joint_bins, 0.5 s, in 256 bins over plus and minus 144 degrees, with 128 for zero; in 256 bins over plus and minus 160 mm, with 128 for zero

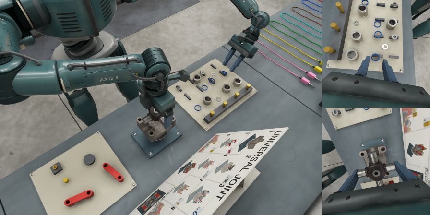R joints 101 11 -102 83 102 -82 -20, 477 4 149, 1 0 -100, 100 -1 1, 97. L joints 79 75 -99 74 -53 74 -111, 426 442 39, 0 -54 -84, -99 12 -8, 36. Torso joints 430. Base. Camera 761 -211 716, -43 35 -83, 62 78 1

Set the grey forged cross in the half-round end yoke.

126 128 127 128 126 129 128 207 126 127 128 128 128 125 128 83 128 128 128 128
